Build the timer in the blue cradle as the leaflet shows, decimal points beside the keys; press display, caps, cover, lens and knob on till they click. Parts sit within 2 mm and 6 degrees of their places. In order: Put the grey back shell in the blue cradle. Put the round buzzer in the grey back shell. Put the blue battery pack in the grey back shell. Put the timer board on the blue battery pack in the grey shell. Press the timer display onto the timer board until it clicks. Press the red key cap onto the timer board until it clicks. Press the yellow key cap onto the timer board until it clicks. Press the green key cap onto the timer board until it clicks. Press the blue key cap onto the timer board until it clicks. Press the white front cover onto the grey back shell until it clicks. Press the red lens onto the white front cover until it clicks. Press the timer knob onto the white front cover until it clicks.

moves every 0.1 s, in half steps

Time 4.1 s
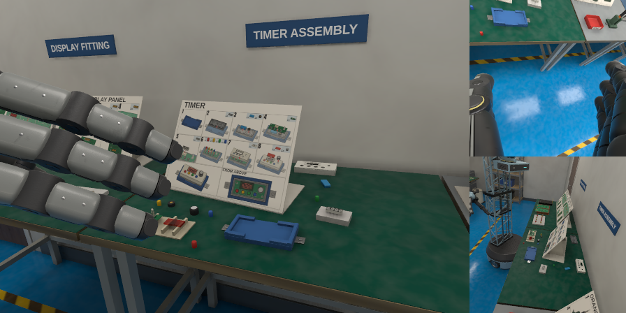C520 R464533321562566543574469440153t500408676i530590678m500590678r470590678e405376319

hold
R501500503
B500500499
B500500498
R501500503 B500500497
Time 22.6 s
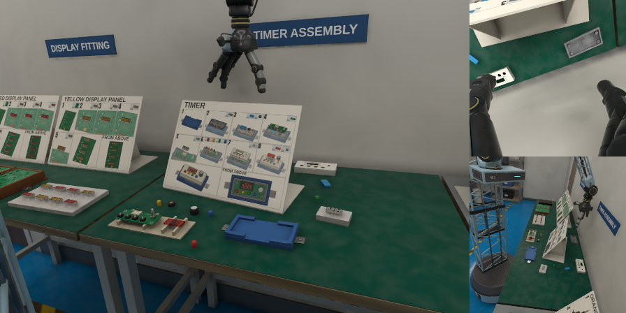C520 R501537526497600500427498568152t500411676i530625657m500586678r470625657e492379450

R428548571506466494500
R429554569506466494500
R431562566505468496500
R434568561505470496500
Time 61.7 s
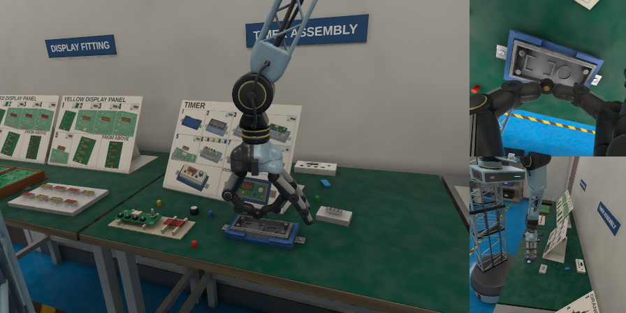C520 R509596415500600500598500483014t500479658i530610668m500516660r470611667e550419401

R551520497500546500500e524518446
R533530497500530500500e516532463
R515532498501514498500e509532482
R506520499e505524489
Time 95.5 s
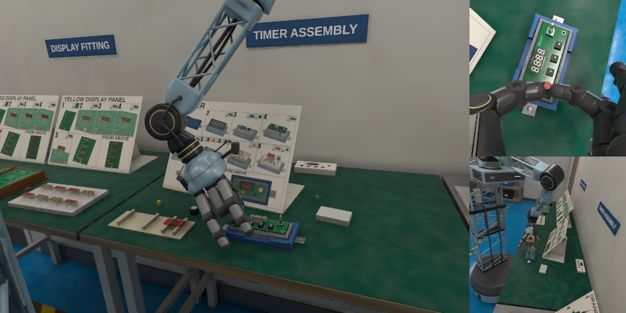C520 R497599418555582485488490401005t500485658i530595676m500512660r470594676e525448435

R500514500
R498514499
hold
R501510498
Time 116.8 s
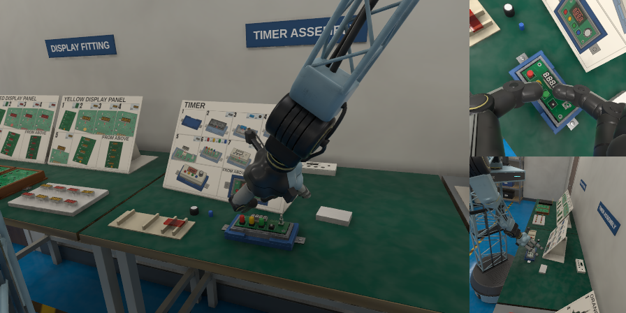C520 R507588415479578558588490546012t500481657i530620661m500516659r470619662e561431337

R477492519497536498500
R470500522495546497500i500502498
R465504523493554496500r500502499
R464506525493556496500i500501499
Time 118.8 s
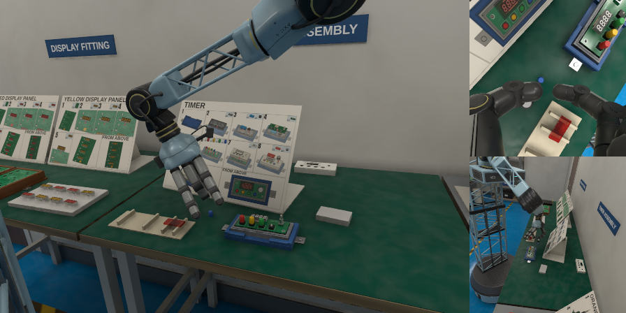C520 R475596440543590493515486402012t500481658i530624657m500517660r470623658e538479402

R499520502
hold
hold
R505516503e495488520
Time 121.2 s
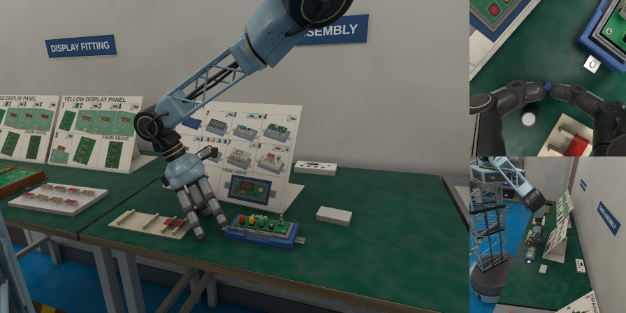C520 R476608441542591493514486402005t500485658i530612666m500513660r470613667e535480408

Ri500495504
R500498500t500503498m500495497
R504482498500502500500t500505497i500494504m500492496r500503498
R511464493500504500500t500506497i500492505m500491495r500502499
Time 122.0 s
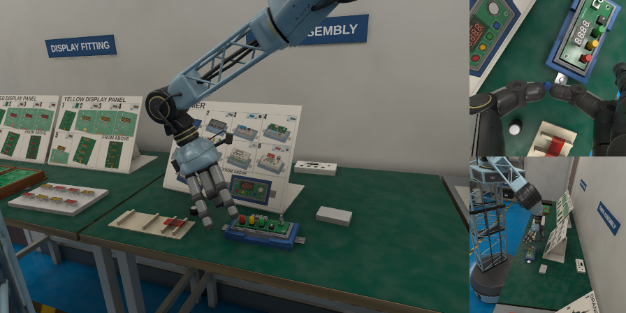C520 R488596432540591489498489401005t500485658i530598675m500513660r470608670e544471397

R572466444503530499500e547468405
R572468441503530499500i500498501r500495503
R575474440504530498500
R575484440506530499500
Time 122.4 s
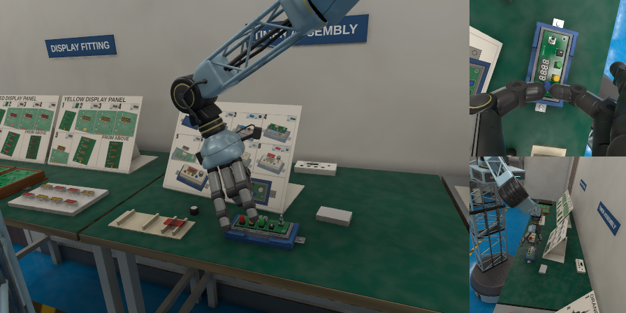C520 R503590420538591484476493403005t500485658i530595676m500512660r470603673e554463376

R569502446503526499500r500497501
R557522453503522499500
R537534471501514498500r500497501
R515534488r500496502e496522483
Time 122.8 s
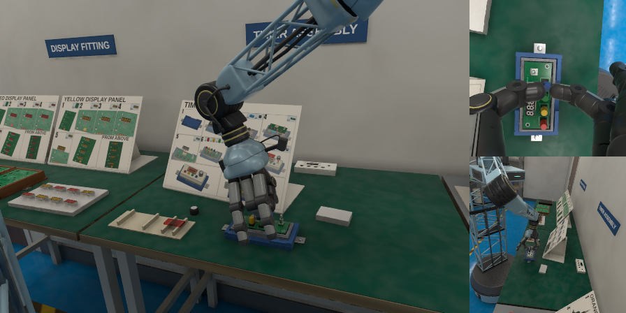C520 R514595411535591480463494407005t500485658i530595676m500512660r470599674e557461362

R502520497500502500500
R500508500r500496502
hold
hold
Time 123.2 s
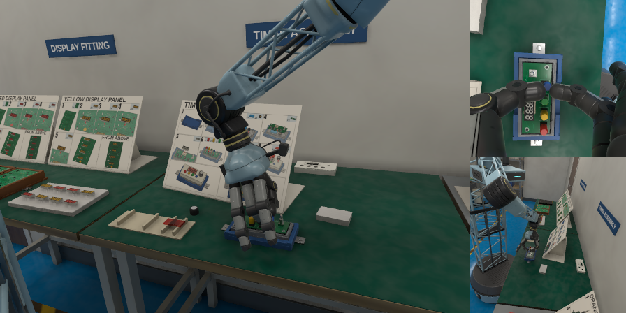C520 R514597411535592480462494408005t500485658i530595676m500512660r470596676e556463361

hold
R501506503m500489494r500499500
R502512504t500508496
R501514503
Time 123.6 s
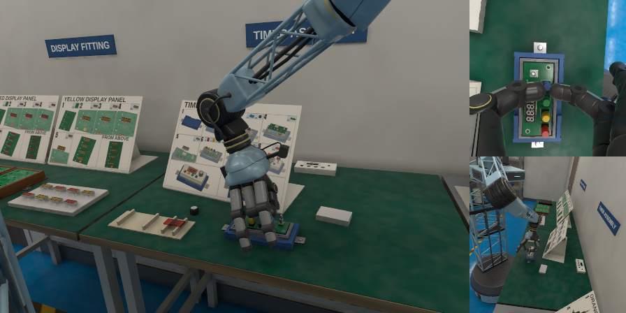C520 R514598412535591480462494408004t500485658i530595676m500512660r470594676e556464361

R500514500
R500514500
R500514500
R500514500
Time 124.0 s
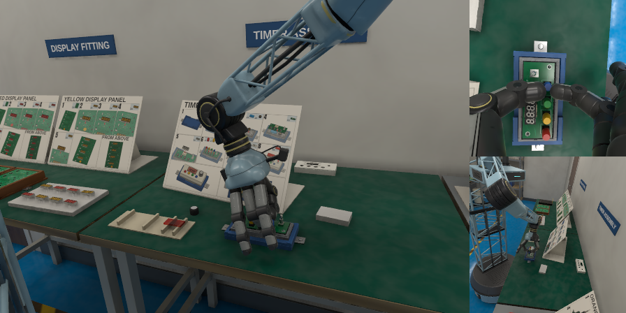C520 R514600412535591480462495408005t500486658i530595676m500513660r470594676e556465362

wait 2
R501506498
R501502498t500505498m500490496
Rt500502499m500497499
Rt500499500m500501500
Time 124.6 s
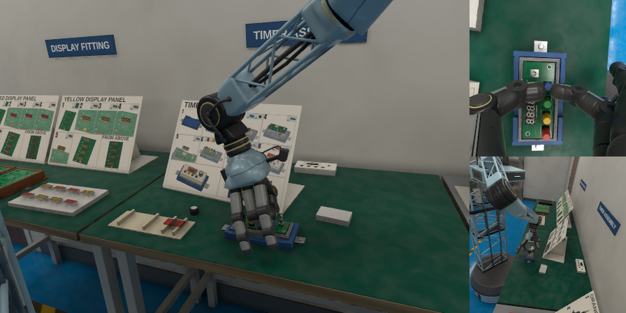C520 R514600412535592480462494408005t500485657i530595676m500514659r470594676e556465362

hold
Rt500499500
R500502500t500498500m500502500
Rt500497500m500503500
hold
R500496500t500498500i500505497r500506497
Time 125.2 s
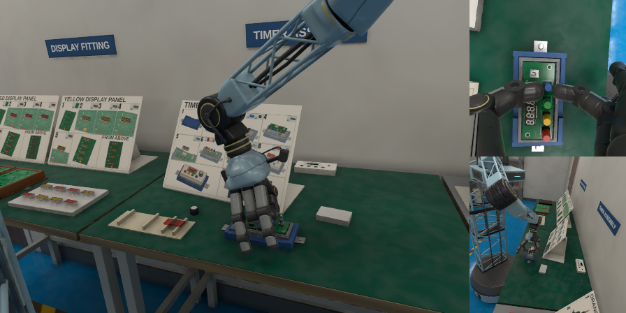C520 R514600412535592480462494408011t500482657i530595676m500517660r470595676e556466362

R507474500500496500500t500495500i500516491m500504500r500516491
R522454502502486501500t500492500i500520489m500507500r500520488
R552456507502468501500t500489501i500519488m500510501r500519488
R581472510502450504500t500488502i500513490m500511501r500515490e520410482
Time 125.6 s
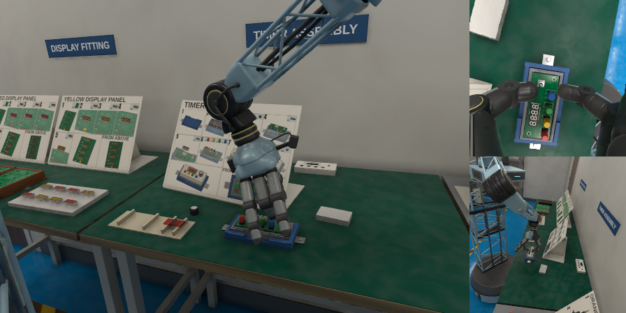C520 R522593413537592487478495402028t500474658i530617663m500525660r470617663e558456361

R596482512502442504500t500488501i500506495m500511501r500509493e519404477
R599484512502440504500t500488505i500505496m500512505r500505496e514406478
R597486518502440504500t500488509i500505496m500512510r500503497e508412486
R598488528501440506500t500489513i500504496m500512514e505414496
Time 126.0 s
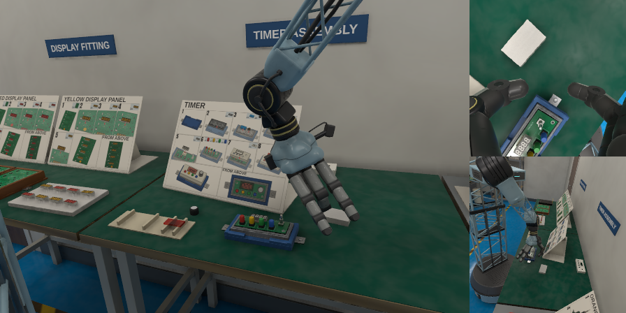C520 R543590417537593505523496403058t500459665i530622660m500540668r470624658e561436358

R595490544501442506500t500490513i500503497m500510512
R589490562501444506500t500490509i500504496m500510507
R576494578501448506500t500490504m500509503r500503497
R566496590501454506500t500490501m500510501r500503497
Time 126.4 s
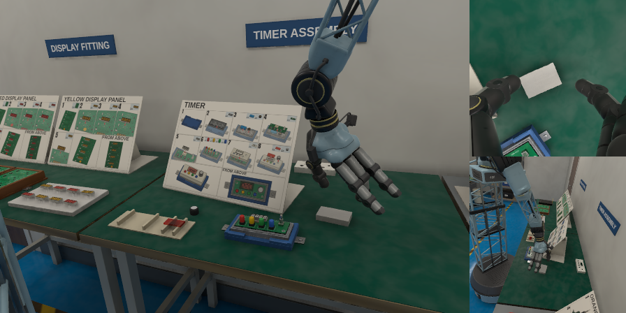C520 R560589432528594519560498420084t500446676i530621660m500553678r470620661e560422366

R555498597500462504500t500489499m500511500r500503497
R546500601498466503500t500488500m500511500r500503497
R534502601498472503500t500487500m500511500r500503497
R527502597499476502500t500487500m500511500r500503497e462494608
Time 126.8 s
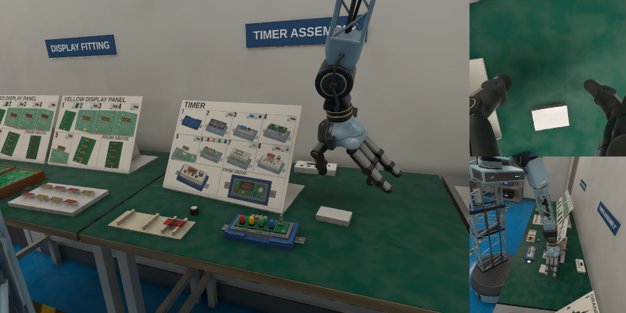C520 R569589453520595523577499437112t500432676i530622660m500567678r470617663e554416390

R521504591499480502500t500487500m500511500r500503497e456500605
R517504583499484502500t500488500m500511500
R512502583499484502500t500488500m500511500r500505496
R507504580498484499500t500487499m500511499
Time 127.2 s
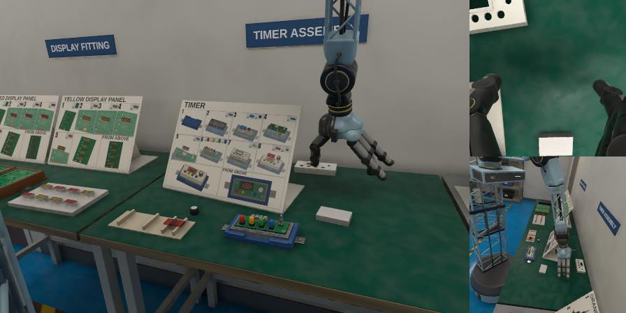C520 R573590471515596525585500448142t500417676i530622660m500582678r470618663e543416413

R504504580498486499500t500492499r500506495
R501506583500486500500m500503500r500505496e427520596
R495508596500486500500t500499500r500504496e424536592
R486512602498486499500e415544591
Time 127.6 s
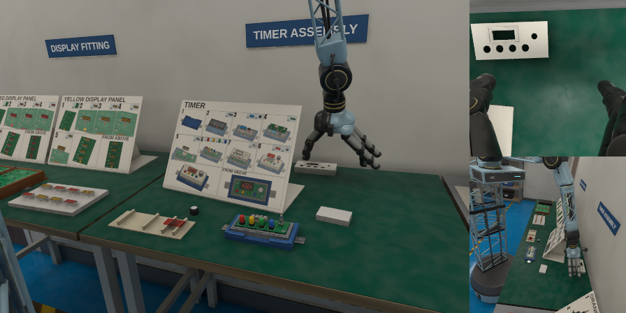C520 R572592491512596526590501457152t500411676i530622660m500587678r470623658e527421435

R477512606498488499500e417548581
R472512595498492499500
R475510571499496497500
R479506548501498498500
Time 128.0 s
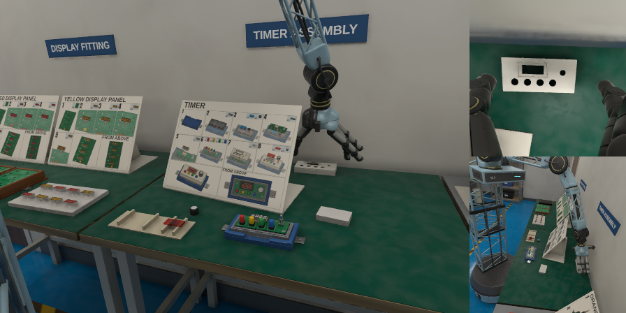C520 R567594509511596526592500462153t500411676i530622660m500587678r470624657e511430450

R488504523
hold
hold
hold
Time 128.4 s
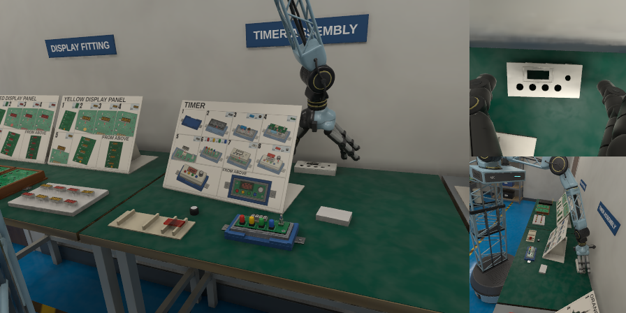C520 R566595511511596526593500462153t500411676i530622660m500587678r470624657e509432451

hold
R497520498
R493540496500498500500
R492544497
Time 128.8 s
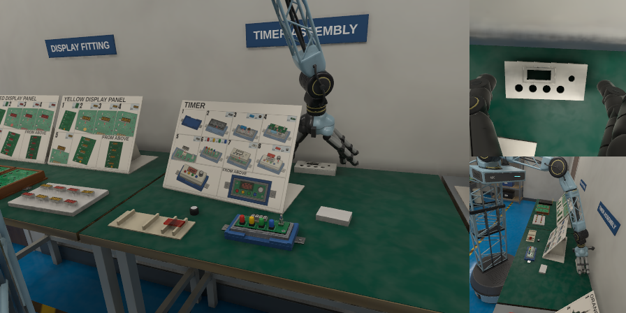C520 R565600510510596526593500463153t500411676i530622660m500587678r470624657e509436451

R496534500
R498528499
R499524497
R500514500
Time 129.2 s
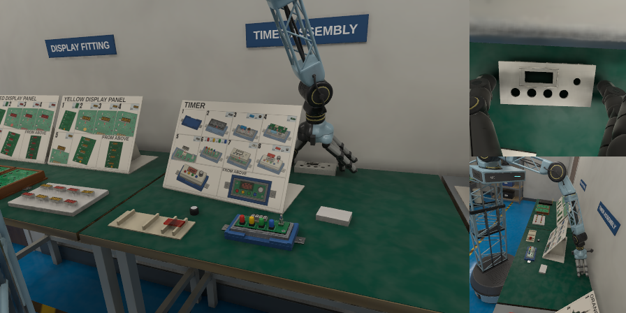C520 R564606510510596526593500463153t500411676i530622660m500587678r470624657e509442450

hold
R500500500
Rt500503500i500503497m500498500
Rt500506500m500495500
Rt500509500m500492500
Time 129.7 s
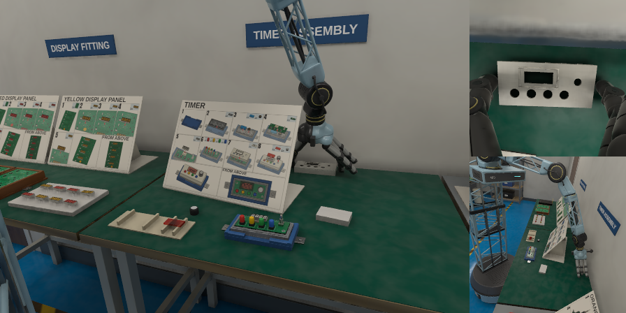C520 R564606510510596526593500463144t500415676i530621660m500582678r470624657e509443450

Rt500510500m500491500
Rt500502501m500499501
Rt500501501i500501499m500495502r500496504
Ri500497502m500492502r500493506
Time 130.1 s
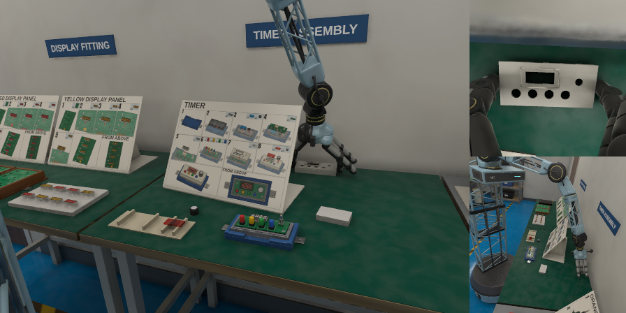C520 R564606510511596526593500463136t500419677i530619662m500578679r470623658e509443450

Rt500503501i500495504r500493506
Rt500504501i500495504r500492506
Rt500505501r500492506
Ri500499501r500492506
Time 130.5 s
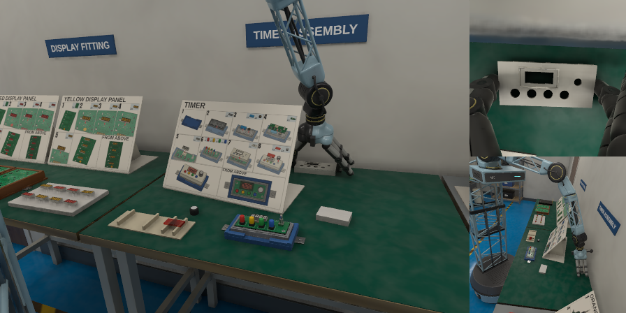C520 R564606510510596526593500463134t500419677i530612667m500577679r470613666e509443450

R501496498t500506501m500492501r500492505
R505480489t500507501i500498502m500489501r500493505
R510466476i500497502m500488502r500494504
R522466445t500508502m500487502r500494503
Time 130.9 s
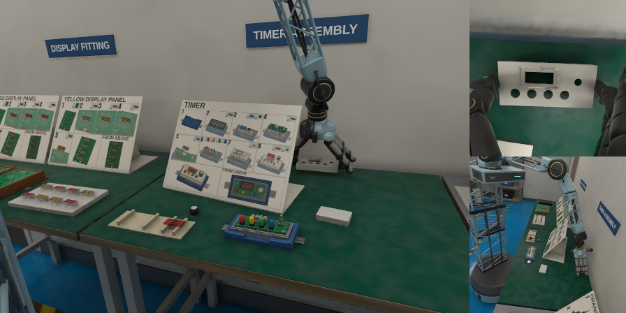C520 R566601507511596527593500463134t500420676i530609670m500576679r470605672e511438449

R531478416r500498501
R537486398502500501500r500498501
R537488394i500501499r500497501
R530488394
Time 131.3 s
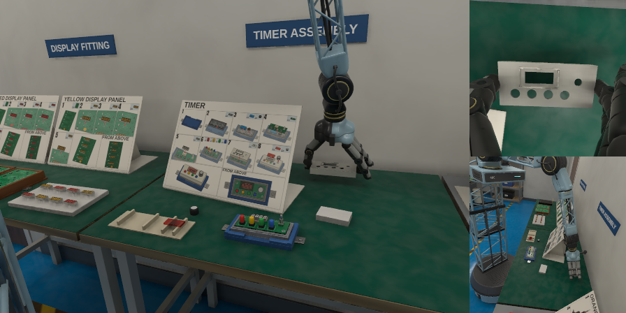C520 R573598485511596527593500463133t500420677i530605672m500576679r470600674e529428433

R518488396
R505486397500500500500t500508501r500496502
R495486398
R480482399
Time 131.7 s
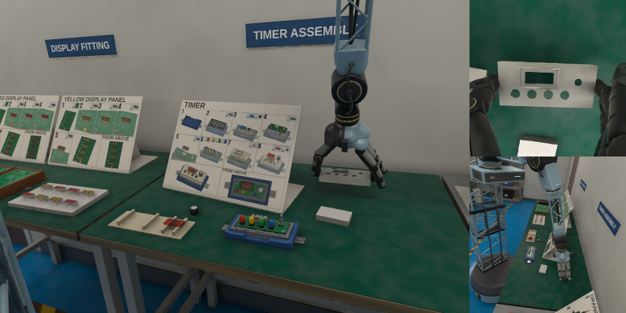C520 R574595464512595527593499463133t500420676i530603674m500576679r470596676e546422410

R469482398
R459480402
R452478402e538480385
R445478407e531486390
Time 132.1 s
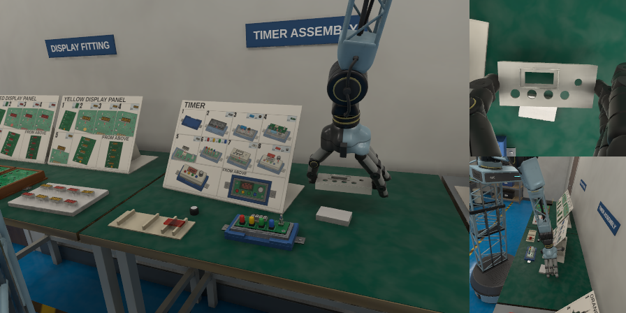C520 R565590442512595527593499463133t500420676i530603674m500576679r470596676e556417384

R437480412e524486393
R431478417e517490405
R424476425e511488417
R414476437
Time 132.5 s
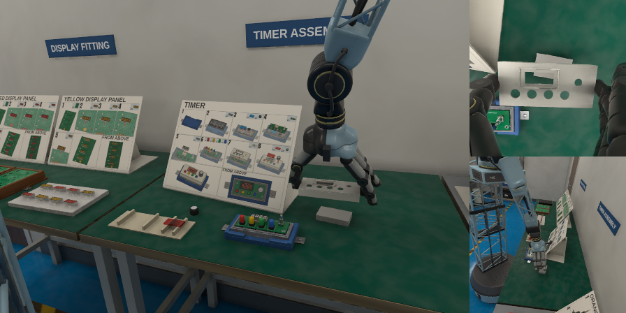C520 R549585425512595527593499463133t500420676i530603674m500576679r470596676e560414363

R405478448
R398480463
R397478476499500502500
R394484486
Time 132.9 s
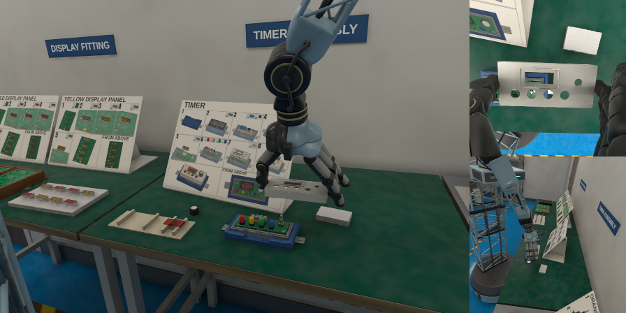C520 R528580418512596527593499463133t500420676i530603674m500576679r470595676e561416354

R394492489498500503500
R409524491
R438560494
R464572497e498596499
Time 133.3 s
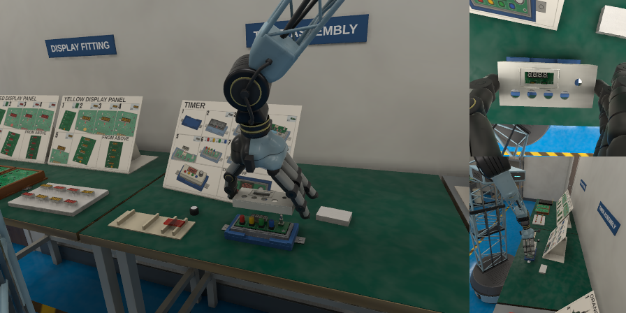C520 R511588417510596526593500463133t500420676i530603674m500576679r470595676e562428355

R487558499e497568498
R497534498e498534499
Re498514499
R502502501498502499500
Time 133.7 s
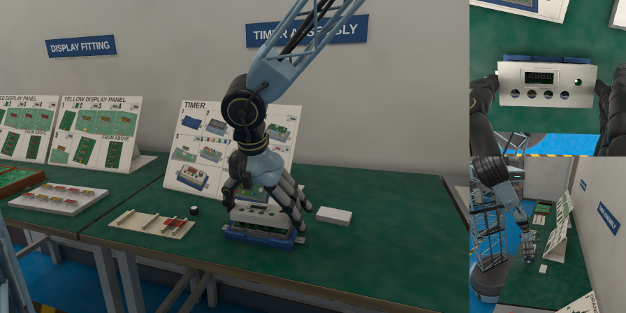C520 R510594416510596526593500463133t500420676i530603674m500576679r470595676e561438354

R502498501
R500498500500500500500
hold
Rt500509502m500486502
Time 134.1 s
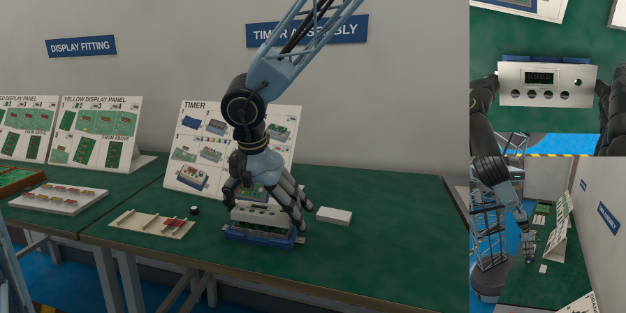C520 R510594416511596526593500462133t500420676i530603674m500576679r470595676e561438355

R497506501t500517503i500508495m500473502r500503498
R496514500501500498500t500527503m500458501
R497518498t500528503i500505496m500458501r500501499
R498516499i500501499m500458501r500499501
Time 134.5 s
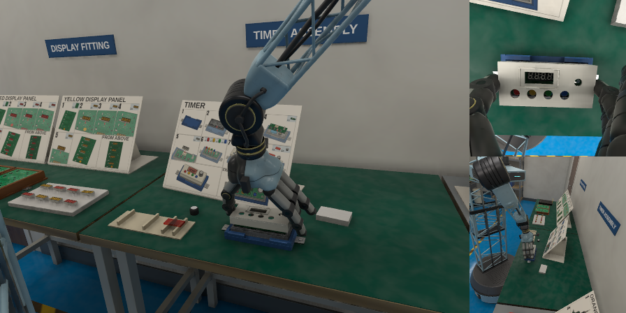C520 R509597416511596526593499462131t500421676i530608670m500575679r470597675e561441354

R498516499i500499500r500498501
R500516500i500495503r500498501
R500516500
R500516500i500494503r500499500
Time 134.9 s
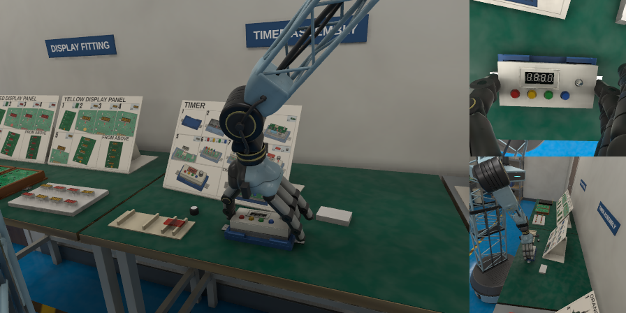C520 R509600416511596527593500463131t500421676i530604672m500576678r470595676e561444354

R500520500
R500526500i500496502m500457501
R500526500i500496502
hold
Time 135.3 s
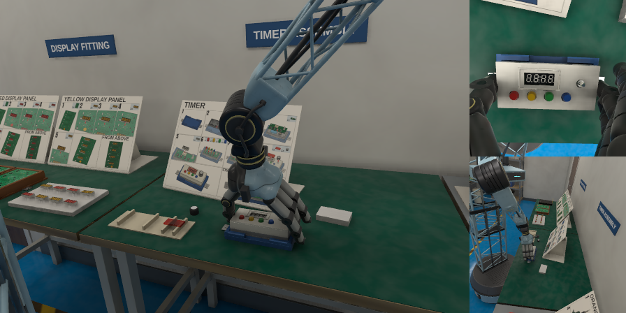C520 R509601416511596527593499463132t500421676i530599675m500576678r470595676e561445354

hold
R501510498i500497501
R501504498t500520503i500498501m500467502
Rt500507501i500501500m500489502
Rt500499500m500501500
